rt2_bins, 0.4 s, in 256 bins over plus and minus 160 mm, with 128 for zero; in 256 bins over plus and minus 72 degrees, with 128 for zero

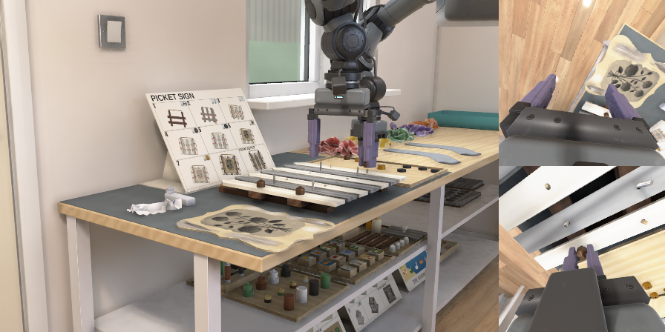R 242 -222 70, 0 0 -100, 76 -65 0, 21. L 278 305 182, 0 0 -100, 98 -18 0, 94. Base. Camera 195 1369 354, 24 -95 -19, -97 -24 0

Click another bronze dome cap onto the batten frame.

0 129 128 126 128 128 128 231 128 128 128 128 128 128 0 128 128 128
